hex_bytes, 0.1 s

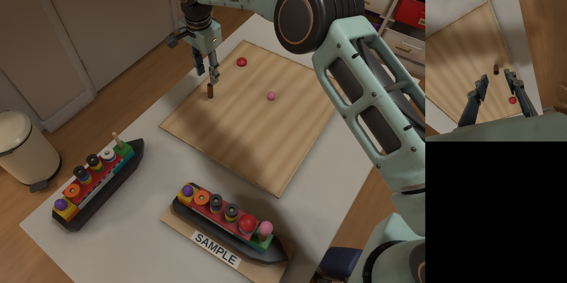R -32 648 673, 7 100 7, -71 0 71, 46. Base. Camera 767, -2 83 55, 100 2 0

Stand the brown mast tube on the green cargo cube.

7EA80084080C7FC7FFAA1800800800
